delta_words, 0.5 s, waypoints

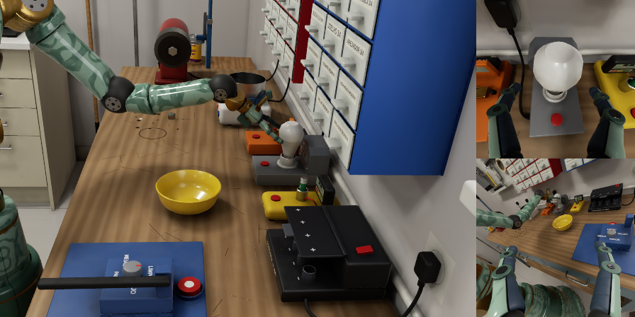R -385 316 644, 72 28 63, 55 32 -77, 83, tips 0 -50 96, 0 49 97. L 124 467 1064, 80 60 0, 0 0 -100, 77, tips 0 44 96, 0 -44 97. Camera 585, 3 45 89, 100 -6 0

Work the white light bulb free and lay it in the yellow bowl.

R right 0 tipaway 0 L right 30 away 1 tipaway 0t500500500i500500500
